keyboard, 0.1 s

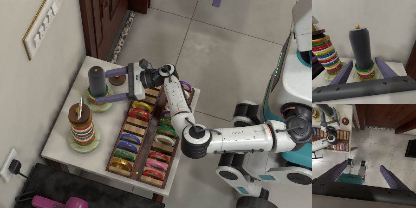R 284 1134 1013, 0 100 0, 33 0 94, 128. L -118 1441 797, -94 34 -4, -5 0 100, 87. Base. Camera 1531, 5 89 46, 100 -6 0

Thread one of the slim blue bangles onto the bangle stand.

L> d10 r3 w1 i1 q1 l3
